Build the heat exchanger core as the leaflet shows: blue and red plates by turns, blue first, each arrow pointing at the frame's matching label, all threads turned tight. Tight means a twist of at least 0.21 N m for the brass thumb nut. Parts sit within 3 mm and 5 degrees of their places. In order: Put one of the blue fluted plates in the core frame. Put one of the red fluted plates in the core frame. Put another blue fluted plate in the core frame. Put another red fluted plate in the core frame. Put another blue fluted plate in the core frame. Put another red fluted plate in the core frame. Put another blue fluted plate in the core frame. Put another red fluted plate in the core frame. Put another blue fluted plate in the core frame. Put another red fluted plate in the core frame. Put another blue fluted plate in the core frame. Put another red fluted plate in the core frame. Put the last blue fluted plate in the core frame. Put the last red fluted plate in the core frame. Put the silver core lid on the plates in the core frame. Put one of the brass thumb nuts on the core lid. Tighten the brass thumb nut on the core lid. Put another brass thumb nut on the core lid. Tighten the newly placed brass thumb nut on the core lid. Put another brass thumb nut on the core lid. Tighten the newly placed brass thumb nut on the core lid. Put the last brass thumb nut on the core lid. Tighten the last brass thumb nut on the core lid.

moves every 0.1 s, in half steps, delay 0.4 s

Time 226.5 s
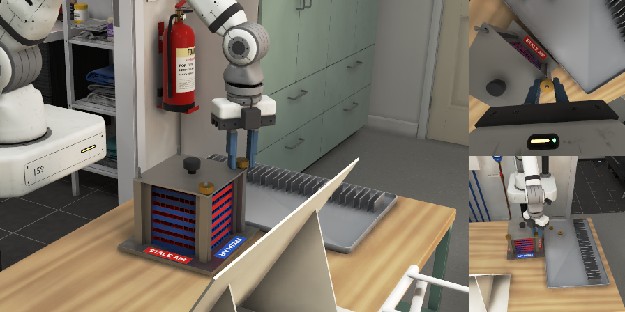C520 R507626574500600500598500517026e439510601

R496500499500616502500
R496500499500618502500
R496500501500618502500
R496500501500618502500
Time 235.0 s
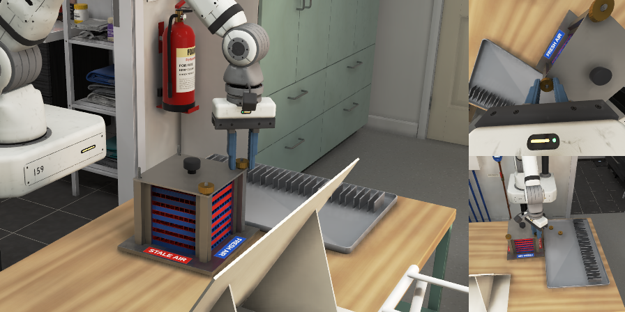C520 R507626574500600500401500487025e439510601

hold
R500500500500504500500
R500500500500508500500
R500500500500510500500
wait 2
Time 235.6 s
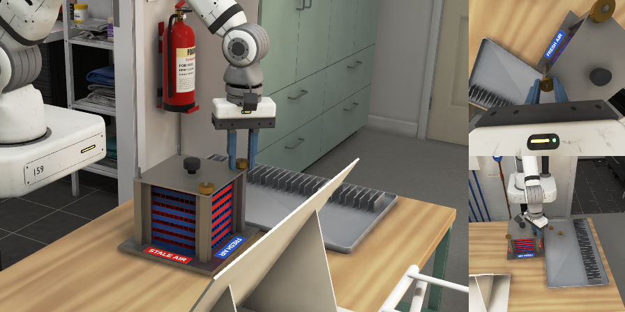C520 R507626574500600500402500481025e439510601

hold
hold
hold
hold
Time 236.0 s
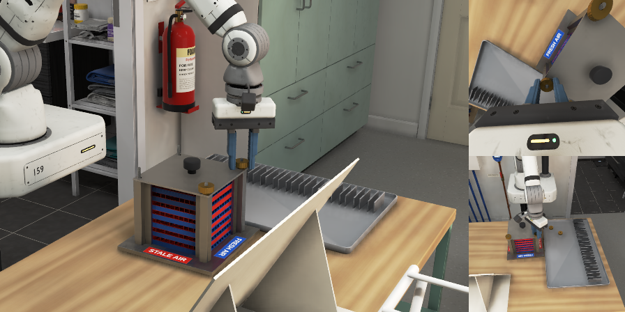C520 R507626574500600500401500485025e439510601

hold
R502500500500506500500
R502500500500510500500
R502500500500510500500
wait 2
R502500500500508500500
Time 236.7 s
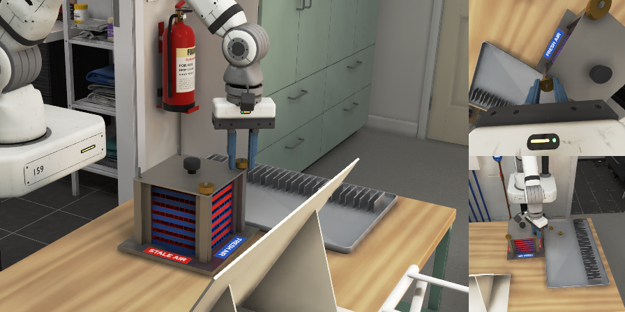C520 R507626574500600500401500488025e439510601

R502500500500512500500
hold
R502500500500506500500
hold
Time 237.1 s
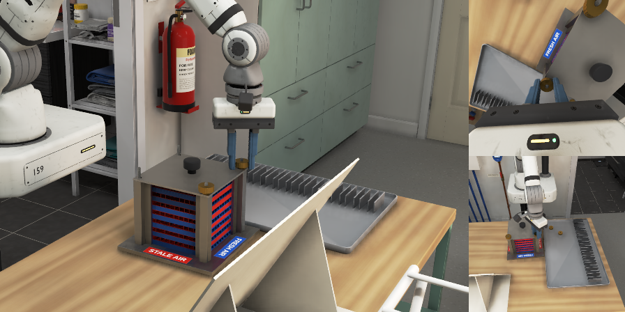C520 R507626574500600500400500492025e439510601

hold
R502500500500502500517
hold
hold
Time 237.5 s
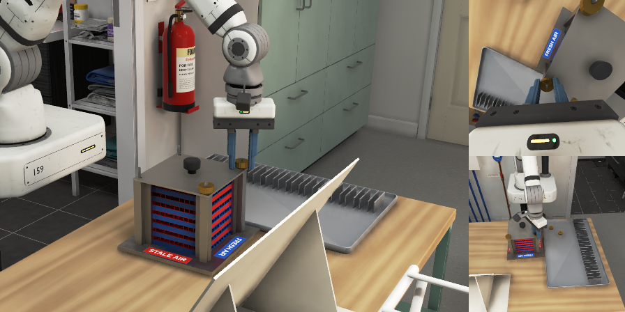C520 R507626574500600500400500495025e439510601

R500500502
hold
hold
hold
hold
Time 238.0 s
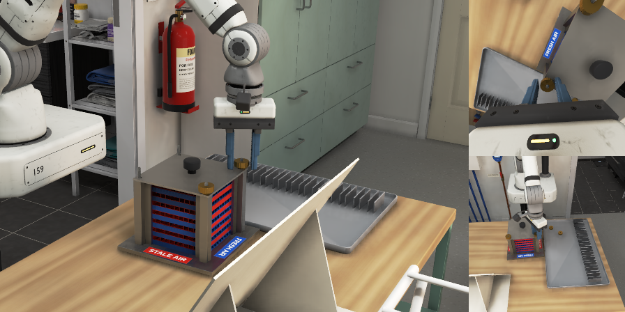C520 R507626574500600500400500496042e439510601

R500486500
R500472502500498500500
R500456512500488500500
R498450526500472500500
R496464550500448500500
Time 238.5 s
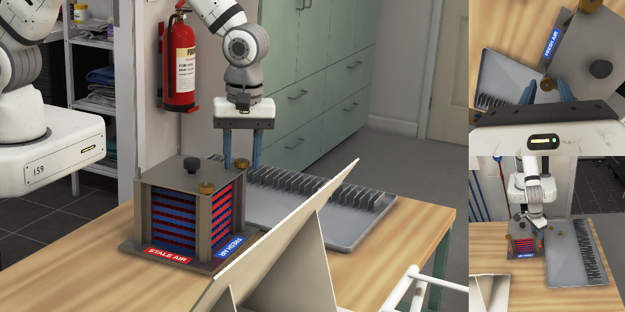C520 R507626574500600500400500496042e439510601

R493486570500424502500
R491506580500412502500
R488518577500410500500
R485532570502410500500
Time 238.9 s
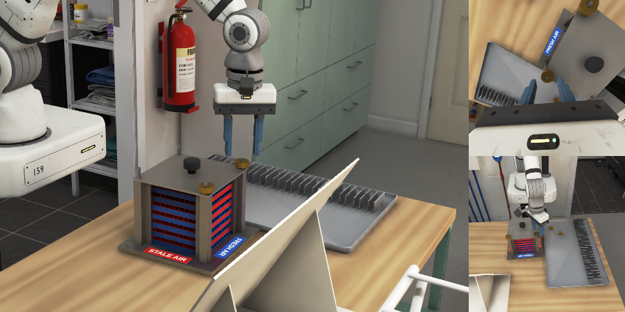C520 R507618577501600500402501482042e434506605

R482544564502410500500
R482554560502410500500
R480556560500410500500
R478558559500410500500
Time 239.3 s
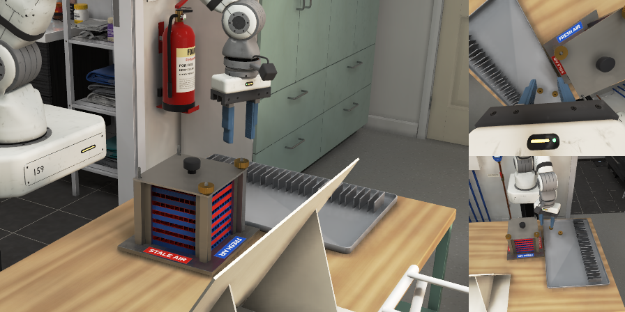C520 R504620595500600499436500423042e433504612

R477560557502408500500
R479562555502410502500
R479562555500412500500
R482558552500422500500
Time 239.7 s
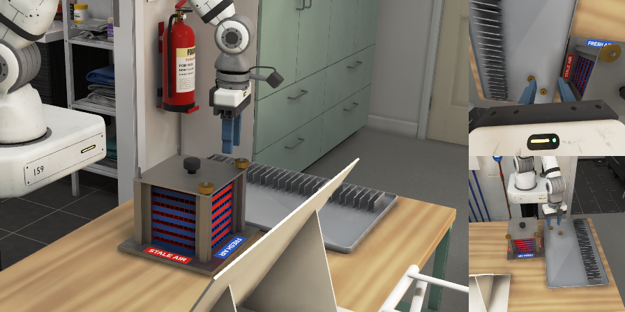C520 R501631606500600499488499401042e437506616

R481554542502434500500
R488544524502458500500
R494532511500478500500
R499516504
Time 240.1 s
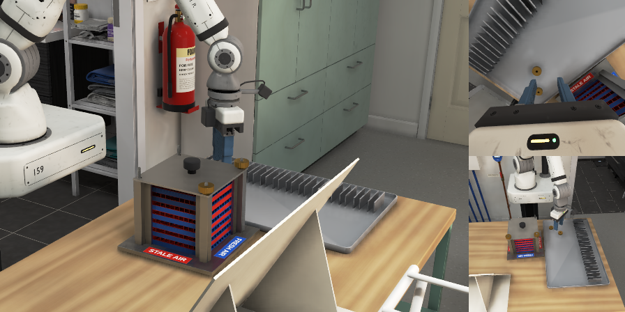C520 R497644618500600499549499413042e443510621

hold
hold
R500498500
hold
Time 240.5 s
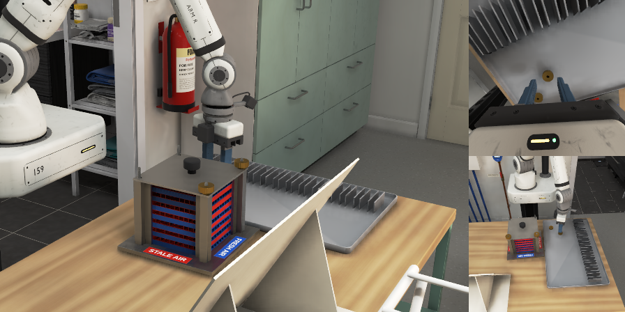C520 R495652622500600499571500429042e448513623

hold
R502510498
R504520499
R504532499
R502538498
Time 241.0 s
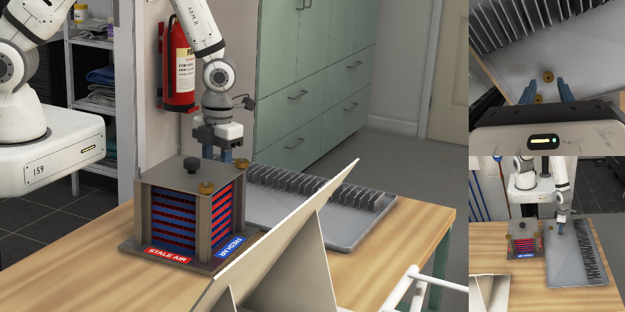C520 R495652622500600499571500429042e448513623

R500534498
R500526498
hold
R498504500
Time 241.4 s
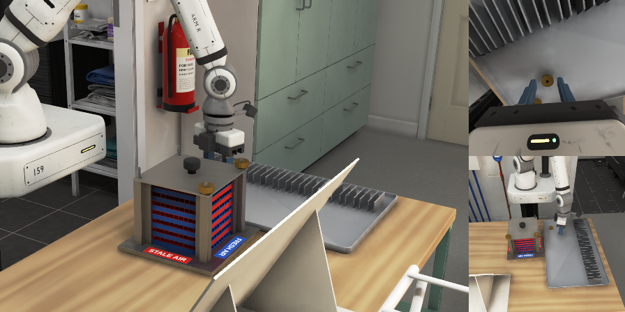C520 R496658622500600499571500429042e452517623

hold
R500500502500500500480
hold
hold
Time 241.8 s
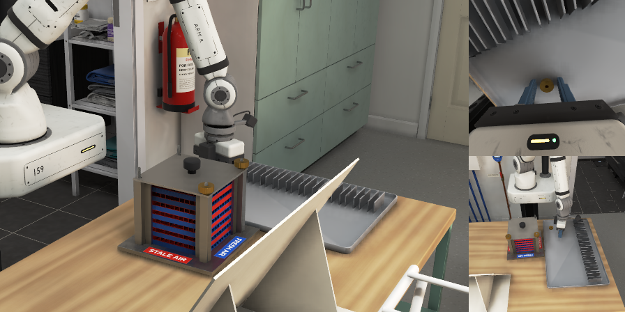C520 R496662622500600499571500429042e454519622

hold
hold
hold
R500500500500500500495
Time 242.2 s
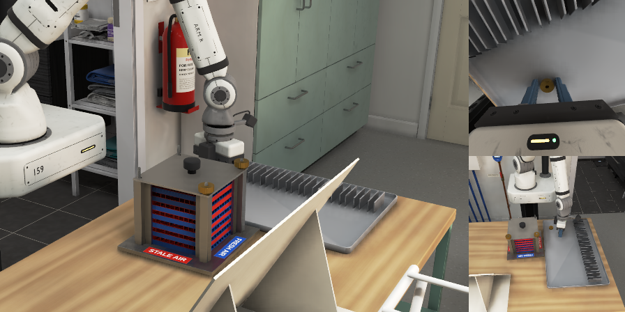C520 R496662622500600499571500429026e455519623

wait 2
R500486500
R498472498500496500490
R491448491502478500500
R483430479502458500500
R477416468502436500500
R472412461500420500500
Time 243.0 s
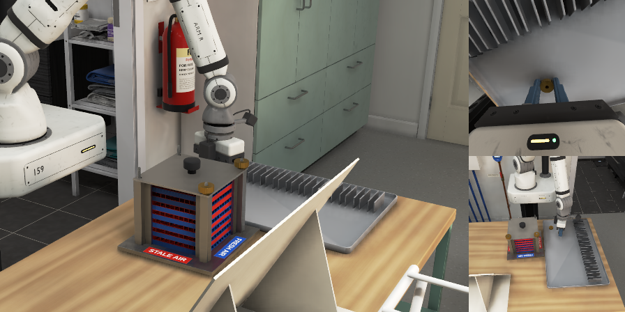C520 R496659622500600499571500430025e453518623

R470412461500412500500
R468414458500410500500
R467416456500410500500
R467418454500410500500
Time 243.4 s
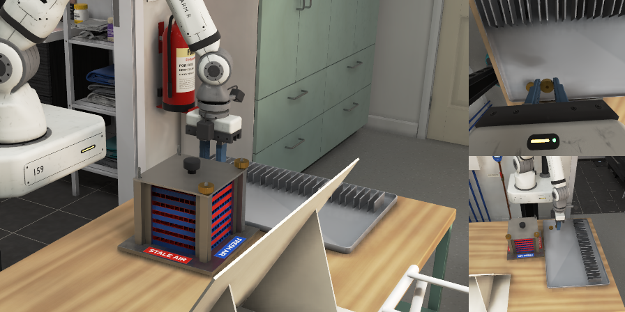C520 R490641615500600500596500473025e439507619

R464428450500410500500
R460442445500412500500
R459462441500422502500
R462482443500436502500
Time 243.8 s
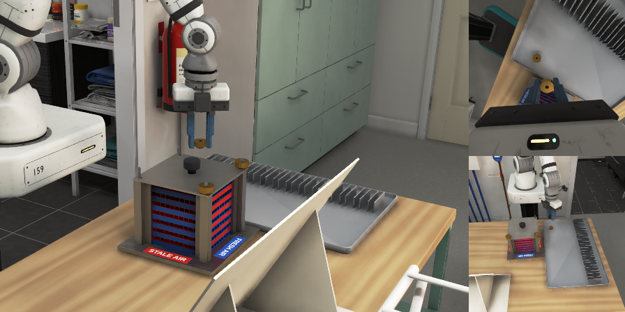C520 R484623606501600500593499536025e422498617

R472498457500454502500
R482506473498472500500
R492504487498488500500
hold
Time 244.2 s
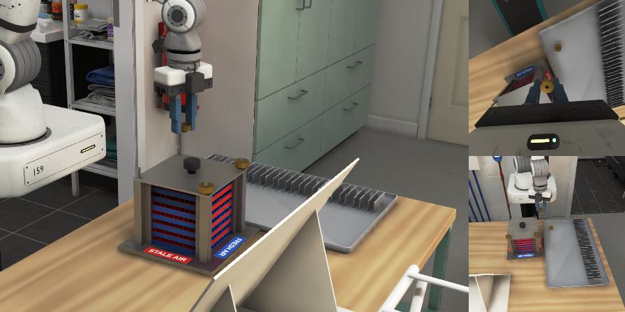C520 R476617595500600500567500575025e411494615

R500500500
hold
R500500500
R502502498
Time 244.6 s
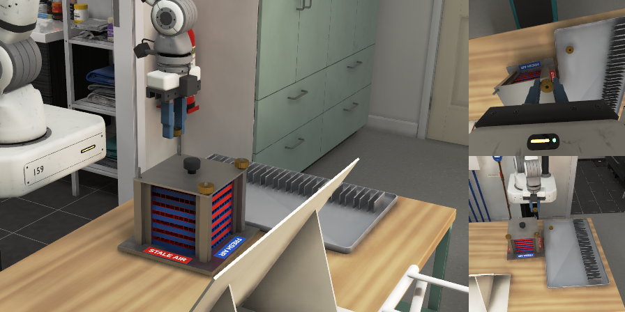C520 R474617591500600500557500582025e410494614

R505506497
R505508495
R505508495
R505508495
R505508497
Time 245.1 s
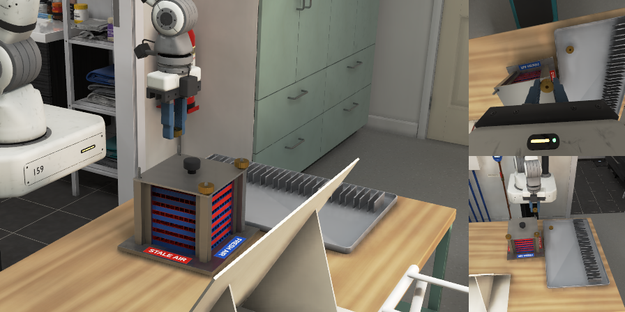C520 R474618591500600500557500582025e411495614

R505508497
R505508497
R503508496
R500508498
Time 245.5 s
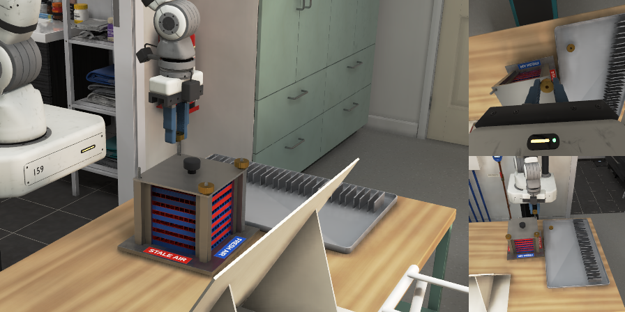C520 R475620590500600500557500582025e414495613

R500508500
R500510502
R500510502
R500510500
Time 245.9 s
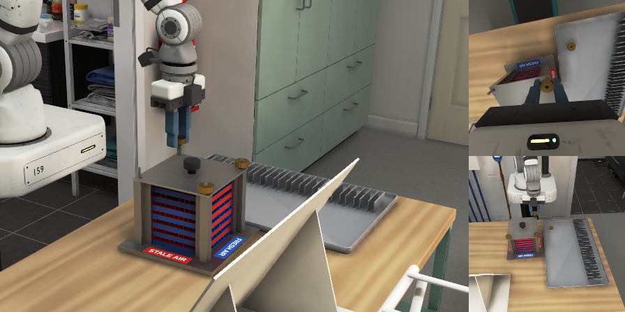C520 R476622589500600500557500582025e415496612

R500508500
R500510500
R500510500
R500508500
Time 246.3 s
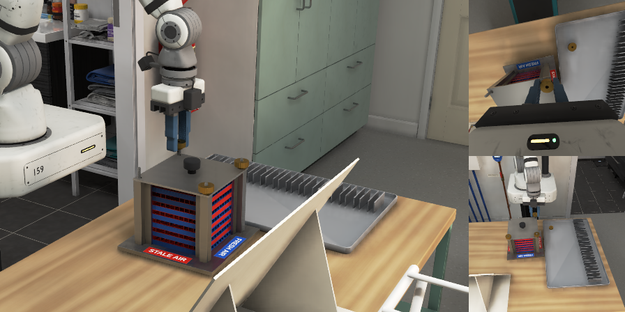C520 R476624590500600500557500582025e417497611

R500504500
hold
hold
R500500500
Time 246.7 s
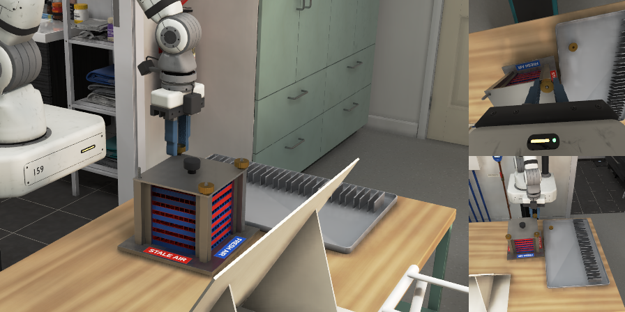C520 R476626590500600500557500582025e418497611

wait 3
R502502500500546500506
R502502502500592500500
R502504500500616500500
R502504500500618500500
R502502500498618500500
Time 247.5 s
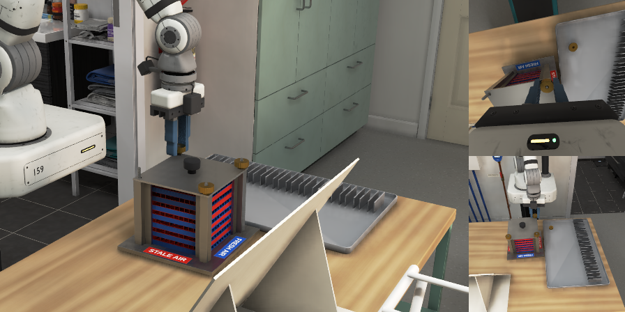C520 R476626590500600500565500576025e418497611

R502502500498618500500
R502502500500618500500
R500502498500618500500
R500502498500618500500
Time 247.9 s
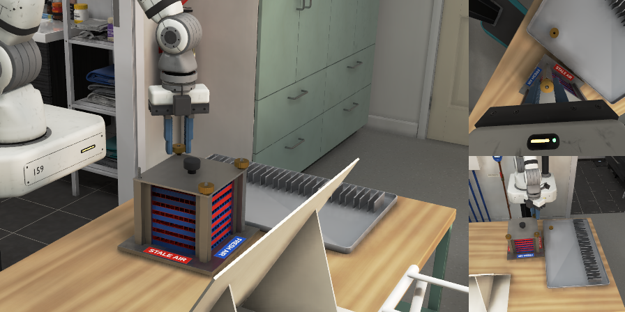C520 R476626590500600500600500504025e418497611

R500502498500620500500
R498502498500620500500
R498502500500618502500
R498502500498618502500
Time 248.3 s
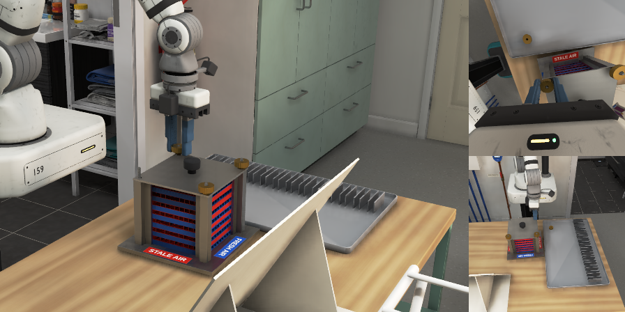C520 R477626590500600500570500429025e419497611

R498502500498618500500
R498502500500618500500
R498502500500618500500
R498502502500618500500
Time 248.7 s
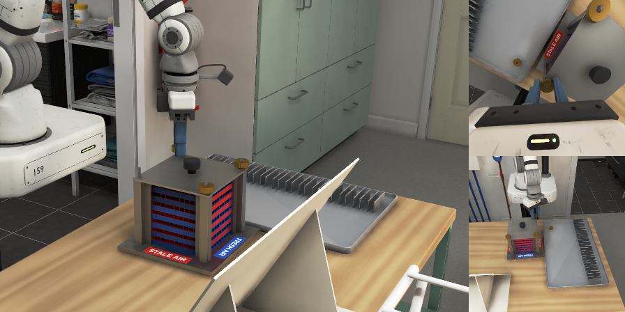C520 R477626589500600500493500400025e419498611

R498502502500618500500
R498502502500620500500
R498502502500620500500
R497502504498618500500
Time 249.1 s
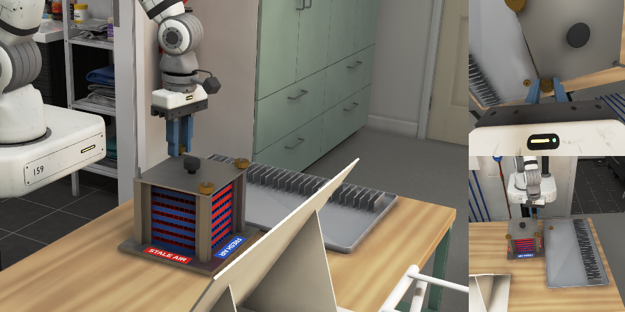C520 R477626589500600500422500438025e419498610

R497502504498618500500
R497502504500618500500
R499502504500618500500
R499502504500618500500
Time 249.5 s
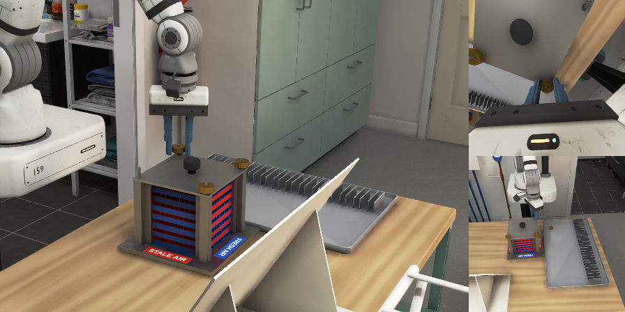C520 R476626589500600500401500517025e419497610

R499502504500610500510
R500502502500568500500
R502502502500516500500
R500500500500458500500
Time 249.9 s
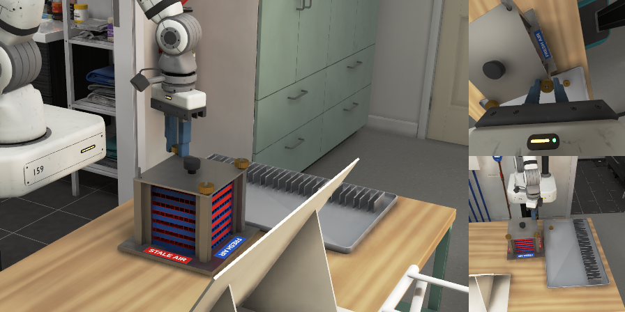C520 R476626589500600500447500585025e418497610

R500498500500416500500
R500498498500392500500
R502500498502384500500
R502500498502382500500
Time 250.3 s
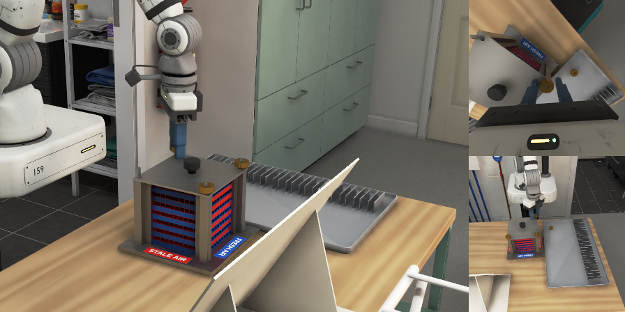C520 R476626589500600500462500593035e419497610

R502500500502384500500
R500500502500384500500
R500500502500382500500
R500500500502382500500
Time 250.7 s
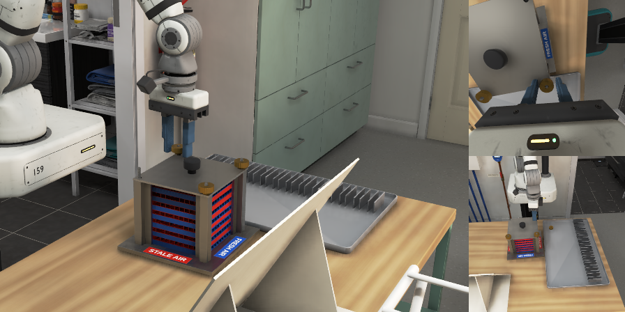C520 R476626589500600500407500538035e419498610

R502498500502384500500
R502498500502384500500
R500500502500382500500
R500500502500382500500
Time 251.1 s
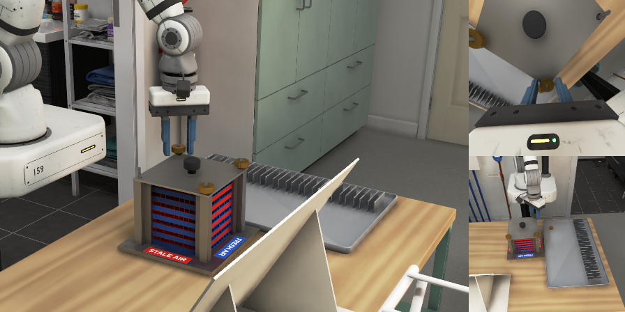C520 R476626589500600500410500456035e419498610

R500500500500382500500
R500500500502384500500
R498500500502384500500
R498500500500384500500
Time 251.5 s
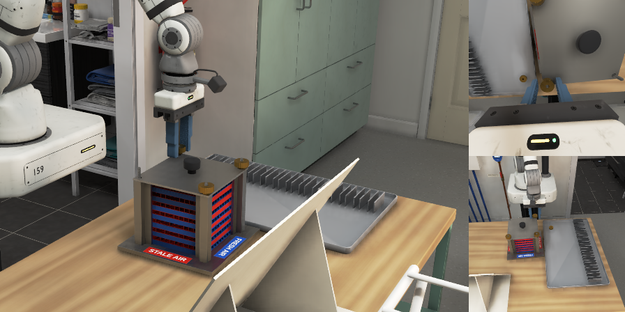C520 R477626589500600500472500404035e419498611

R498498500500382500500
R500498502500382500500
R500500500500382500500
R500500500500384500500
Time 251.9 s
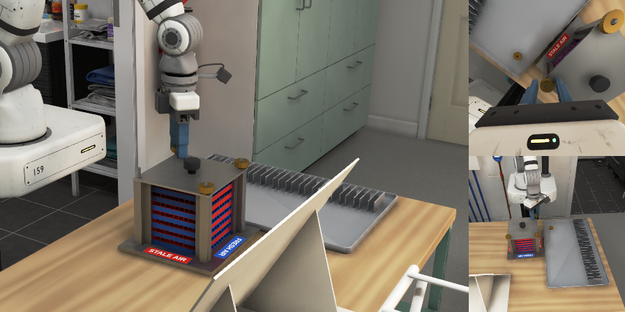C520 R476626589500600500552500415035e419497611

R500500500502384500500
R500498500502382500500
R500500500500382500500
R500500500500384500500
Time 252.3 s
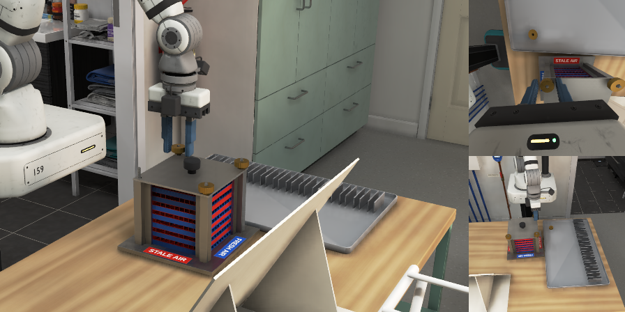C520 R476626589500600499598500482035e419497611

R500500500500392500500
R500500498502430500500
R498500500500472500500
R500500500500494500500
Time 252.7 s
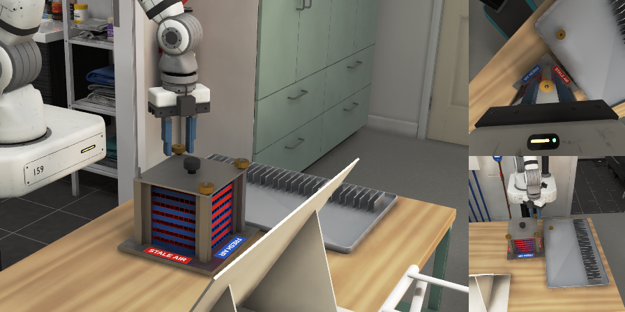C520 R476626590500600499579500561035e419497611

hold
hold
R498498500500506500486
R498498500500516500500
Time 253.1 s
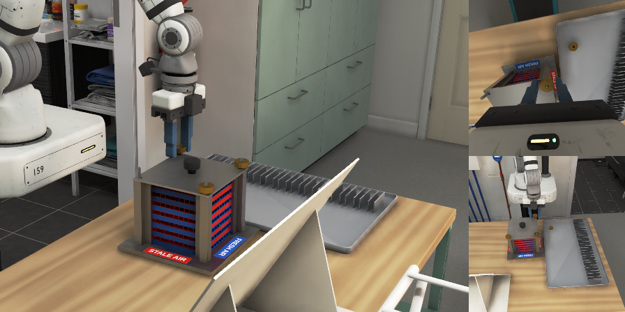C520 R476626589500600499556501583035e419497611

R500500500500552500500
R500500500500592500500
R500500500498612500500
R500500500498616500500
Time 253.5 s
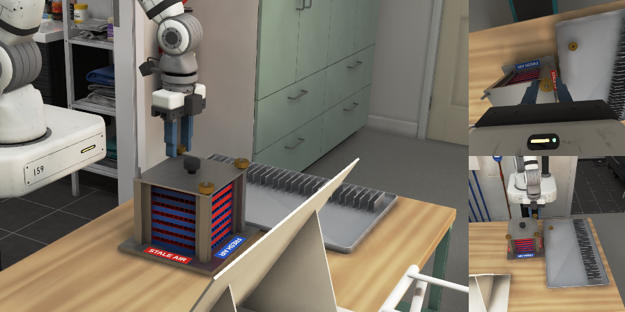C520 R476626589500600500560500580034e419497611

R500500500500618500493
R500500500500618500504
R500500500498618500500
R500500500498616500500
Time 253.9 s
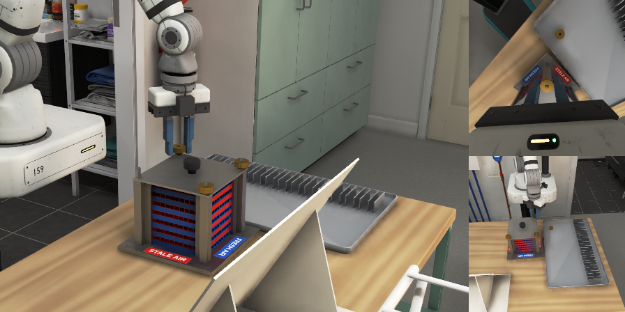C520 R476626589500600499598500521027e419497611

R500500500500616500500
R498500500500618500500
R498500500498618500500
R498500500498618500500
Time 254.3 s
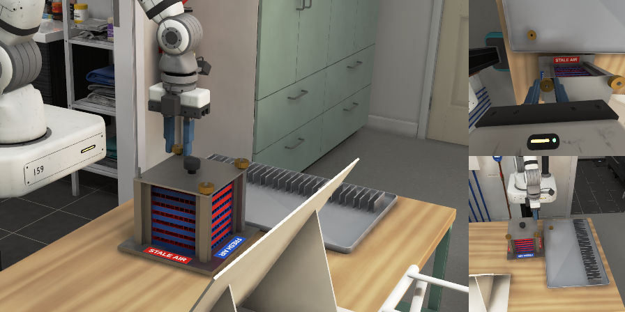C520 R477626589500600500574500433027e419497611

R498500502500618500500
R498500502500618500500
R498500502500616500500
R498500502500616500500
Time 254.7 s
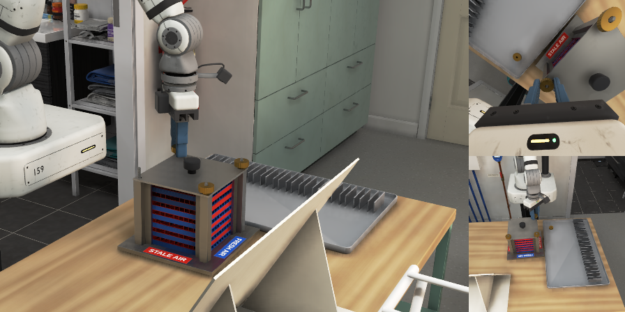C520 R477626589500600500510500401027e419497611

R498500502500618500500
R498500502498618500500
R500500502498618502500
R500500502500616500500
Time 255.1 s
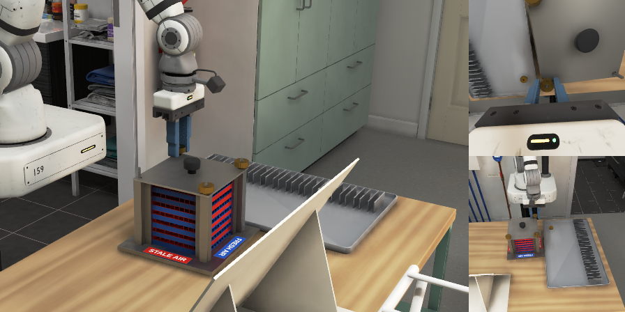C520 R477626589500600500433500426027e419497610

R500500502500616500500
R500500502500618500500
R500500502500618500500
R500500502500618500500
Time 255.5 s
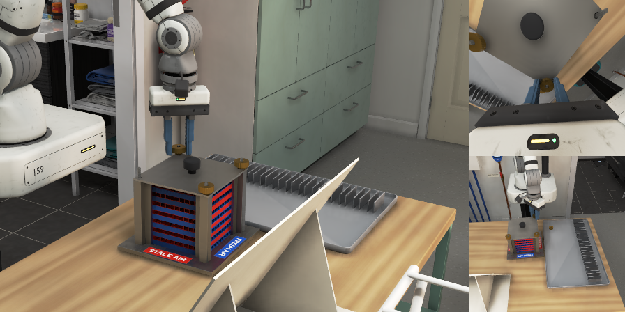C520 R476626589500600499401500510027e419497611

R500500502498616500500
R500500502498608500510
R502500502500566500508
R502500502500514500500
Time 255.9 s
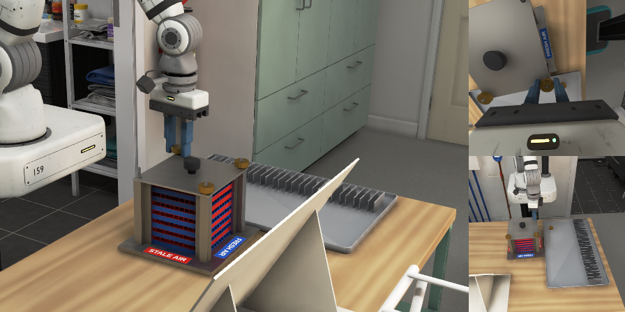C520 R476626589500600500433500574027e419498610

R502500502500454500500
R500500500500408500500
R498500498500386500500
R498500500502384500500
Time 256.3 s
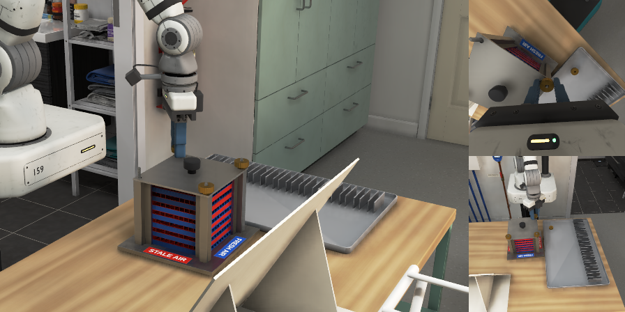C520 R476626589500600500475500597035e419498610

R500500500502384500500
R500500500502382500500
R500500500500382500500
R500498500500384500500
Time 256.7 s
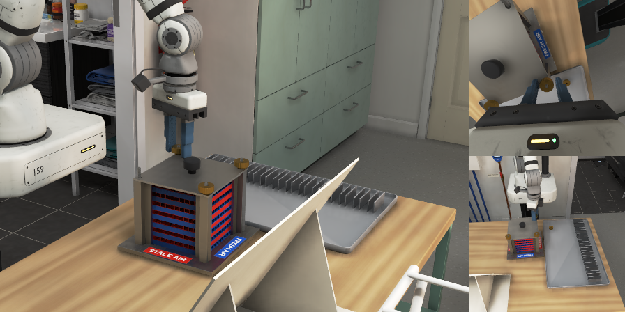C520 R476626589500600500417500556035e419498611

R500498500502384500500
R500500500502382500500
R500500500502382500500
R500500500500382500500
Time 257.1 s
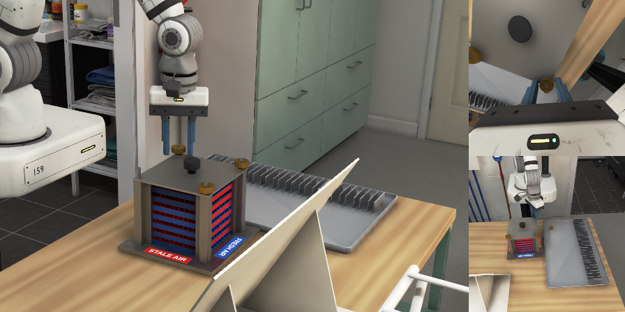C520 R476626589500600499403500476035e419497611

R500500500500384500500
R500500500500384500500
R500500500502382500500
R500500500502382500500
